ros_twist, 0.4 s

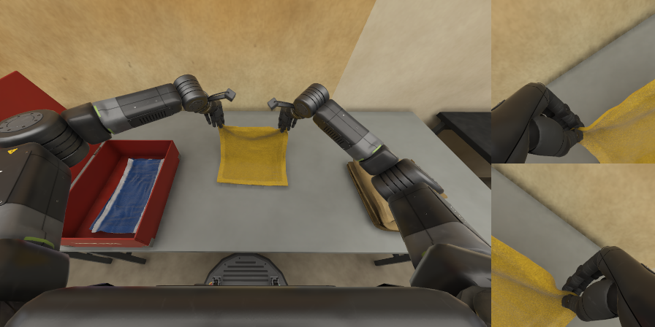R 602 -149 149, 2 7 -100, 100 4 2, 0, tips 15 39 125, 21 53 126, 6 53 127, -13 47 122, -28 49 109. L 595 99 174, 1 -14 -99, -100 5 -1, 0, tips 15 -43 124, 21 -51 126, 4 -49 126, -13 -47 122, -28 -49 109. Base. Head 0 52. Camera 81 0 600, 60 0 -80, 0 -100 0

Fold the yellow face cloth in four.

right_twist: {linear: {x: 0.068, y: 0.001, z: -0.048}, angular: {x: 0.00, y: 0.02, z: 0.00}}
right_gripper: {position: 0.000}
right_thumb: {thumb_x: 0.000, thumb_y: 0.000, thumb_z: 0.000}
right_index: {index_x: 0.000, index_y: 0.000, index_z: 0.000}
right_middle: {middle_x: 0.000, middle_y: 0.000, middle_z: 0.000}
right_ring: {ring_x: 0.000, ring_y: 0.000, ring_z: 0.000}
right_little: {little_x: 0.000, little_y: 0.000, little_z: 0.000}
left_twist: {linear: {x: 0.065, y: 0.000, z: -0.050}, angular: {x: 0.01, y: 0.03, z: 0.00}}
left_gripper: {position: 0.000}
left_thumb: {thumb_x: 0.000, thumb_y: 0.000, thumb_z: 0.000}
left_index: {index_x: 0.000, index_y: 0.000, index_z: 0.000}
left_middle: {middle_x: 0.000, middle_y: 0.000, middle_z: 0.000}
left_ring: {ring_x: 0.000, ring_y: 0.000, ring_z: 0.000}
left_little: {little_x: 0.000, little_y: 0.000, little_z: 0.000}
cmd_vel: {linear: {x: 0.000, y: 0.000}, angular: {z: 0.000}}
head: {pan: 0.00, tilt: 0.00}
